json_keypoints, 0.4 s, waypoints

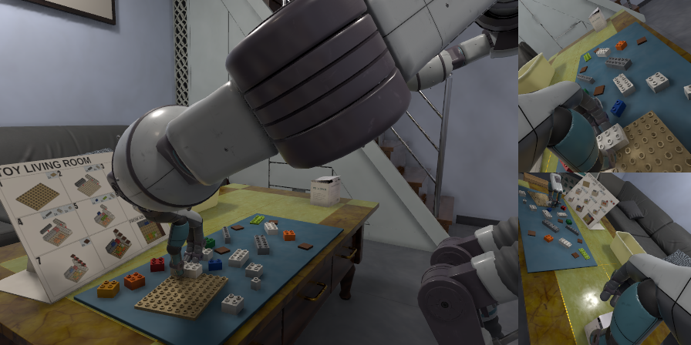R 542 -459 276, 0 0 -100, 70 71 0, 50, tips 22 23 153, 30 93 155, 6 93 154. L 642 361 40, 2 -2 -100, -27 96 -2, 27, tips 22 -34 153, 33 -82 154, 9 -82 154. Camera 105 865 369, 55 -82 -16, -83 -56 1
{"right": {"points": [541.7, -458.7, 396.3, 517.6, -483.4, 276.2, 566.7, -433.7, 276.5], "thumb": [21.7, 22.7, 153.1], "index": [29.8, 93.0, 154.8], "middle": [5.9, 93.0, 154.4]}, "left": {"points": [640.3, 363.3, 159.9, 635.7, 383.6, 39.4, 648.6, 338.1, 40.5], "thumb": [22.4, -34.2, 152.7], "index": [33.2, -82.1, 154.0], "middle": [9.2, -81.6, 154.2]}}

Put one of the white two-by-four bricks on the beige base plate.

{"right": {"points": [542.2, -458.7, 396.2, 518.1, -483.3, 276.1, 567.1, -433.8, 276.4], "thumb": [21.7, 23.0, 153.1], "index": [29.8, 93.2, 154.9], "middle": [5.8, 92.9, 154.4]}, "left": {"points": [639.3, 363.0, 158.1, 634.7, 383.2, 37.5, 647.6, 337.8, 38.7], "thumb": [21.9, -33.5, 152.6], "index": [33.2, -82.4, 153.8], "middle": [9.1, -80.9, 154.3]}}
